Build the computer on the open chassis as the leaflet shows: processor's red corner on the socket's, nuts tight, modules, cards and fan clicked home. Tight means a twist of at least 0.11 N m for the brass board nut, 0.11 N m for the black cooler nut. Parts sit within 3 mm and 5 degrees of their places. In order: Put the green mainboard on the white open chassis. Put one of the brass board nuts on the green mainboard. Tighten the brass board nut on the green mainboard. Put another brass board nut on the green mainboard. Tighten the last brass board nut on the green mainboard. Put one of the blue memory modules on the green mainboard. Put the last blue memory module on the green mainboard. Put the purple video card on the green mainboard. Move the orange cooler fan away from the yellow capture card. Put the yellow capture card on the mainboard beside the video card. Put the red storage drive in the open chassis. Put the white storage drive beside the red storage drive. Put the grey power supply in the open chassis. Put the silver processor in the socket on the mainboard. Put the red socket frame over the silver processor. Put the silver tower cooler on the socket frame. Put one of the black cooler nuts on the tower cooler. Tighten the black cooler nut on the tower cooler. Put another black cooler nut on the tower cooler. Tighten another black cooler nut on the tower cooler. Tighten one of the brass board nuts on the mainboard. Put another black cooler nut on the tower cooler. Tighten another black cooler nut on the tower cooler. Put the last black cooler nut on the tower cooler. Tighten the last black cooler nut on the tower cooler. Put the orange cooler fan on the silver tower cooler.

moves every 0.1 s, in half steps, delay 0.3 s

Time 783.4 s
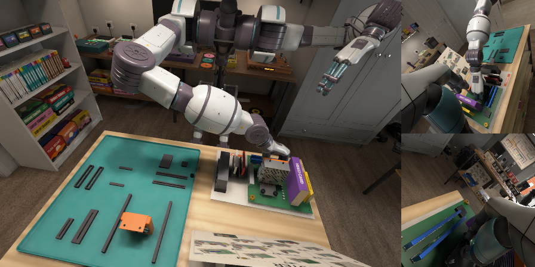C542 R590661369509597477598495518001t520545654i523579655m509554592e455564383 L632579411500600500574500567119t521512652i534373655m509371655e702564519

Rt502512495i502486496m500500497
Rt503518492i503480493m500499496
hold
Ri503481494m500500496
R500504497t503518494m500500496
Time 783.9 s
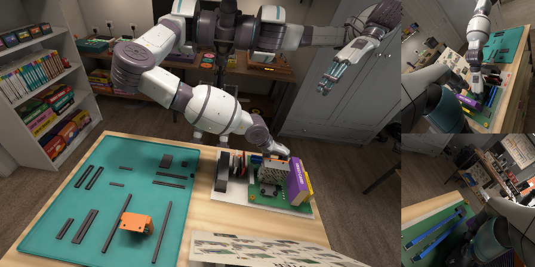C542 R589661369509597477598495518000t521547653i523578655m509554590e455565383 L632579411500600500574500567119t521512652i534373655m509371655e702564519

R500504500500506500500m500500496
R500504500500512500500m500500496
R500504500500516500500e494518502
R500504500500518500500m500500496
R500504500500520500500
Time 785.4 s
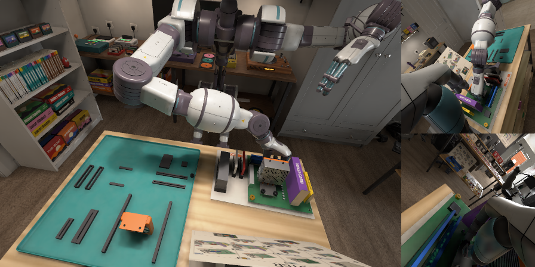C542 R590661370503597476600495492000t519547653i524577655m509556579e453577385 L632579411500600500574500567119t521512652i534373655m509371655e702564519

R500504500500518500500
R500504500500518500500
R502504499500514500500
Rt508518493
hold
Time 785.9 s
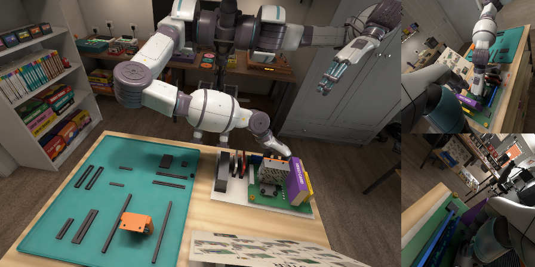C542 R590661370501597476598495483000t518548653i525577655m509556579e452580385 L632579411500600500574500567119t521512652i534373655m509371655e702564519

hold
R500504500498508501500
R500504500498516501500
R500504500500518500500t509519494
R500504500500518500500
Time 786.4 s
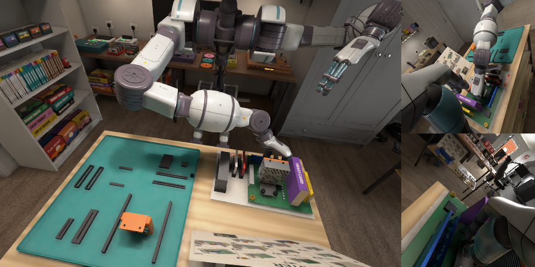C542 R590661370499597476597495478000t519547653i525577655m509556579e453583386 L632579411500600500574500567119t521512652i534373655m509371655e702564519

R500504500500512500500
hold
hold
R499504498500508500500e506504501
R502502499500516500500e508510501
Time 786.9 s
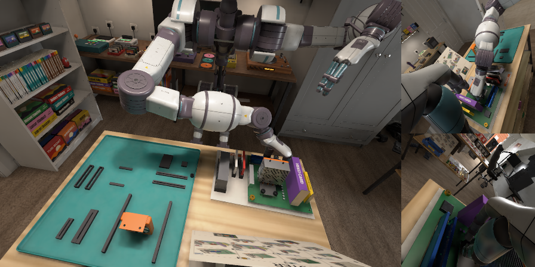C542 R590661370497597476594495466000t519547653i525577655m509556579e454588387 L632579411500600500574500567119t521512652i534373655m509371655e702564519

R502504499500518500500t510519493i501483494
R500504500500518500500
hold
hold
hold
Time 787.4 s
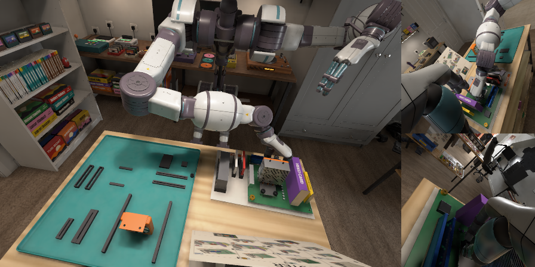C542 R590661370494597476590495457000t519547653i524576655m509556579e455589387 L632579411500600500574500567119t521512652i534373655m509371655e702564519

R500500500500500500500
Rt511520494i502484495
hold
hold
R500500500500500500500
hold
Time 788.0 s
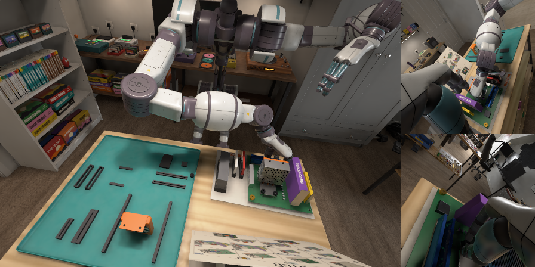C542 R590661370494597476589495455000t520547653i524576654m509556579e456590387 L632579410500600500574500567119t521512652i534373655m509371655e702564519

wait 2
Rt509519493i502485495
Rt505509497i501493498
Rt499500500i500500501
Rt500499500i500501500
hold
Rt501499500i500500499
Rt501499500i499501500
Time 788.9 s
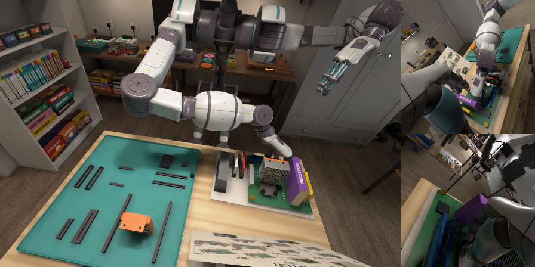C542 R590661370494597476589495456001t519546654i523578655m509556579e456590387 L632579411500600500574500567119t521512652i534373655m509371655e702564519

Rt501494500i499505500m500500502
Rt502486499i498510499
Rt503485499i499508500m500498509
Rt503486499i500504500m500500507
Rt501493500i500499501m499500507
Rt499501500i500497500m499500507
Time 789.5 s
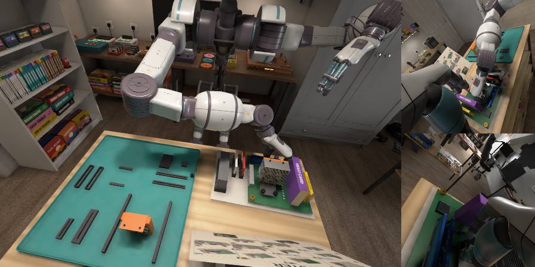C542 R590661370494597476589495455013t520537653i523585654m509556580e456590387 L632579411500600500574500567119t521512652i534373655m509371655e702564519

Rt499505501i500496500m500498505
Rm500499504
hold
Rt500503500
R500502500500498500500
